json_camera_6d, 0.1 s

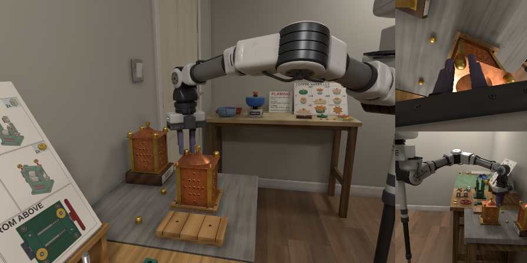R -34 58 822, 2 97 23, 93 -10 35, 24. Base. Camera 1188, -2 -97 -23
{"arm": {"position": [-0.034, 0.058, 0.822], "rotation": [-0.363, -0.208, 0.908, 0.932, -0.100, 0.349], "gripper": 0.024}, "base": [0.000, 0.000, 0.000]}

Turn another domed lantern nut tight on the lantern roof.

{"arm": {"position": [-0.035, 0.058, 0.822], "rotation": [-0.362, -0.209, 0.908, 0.932, -0.100, 0.348], "gripper": 0.000}, "base": [0.000, 0.000, 0.000]}
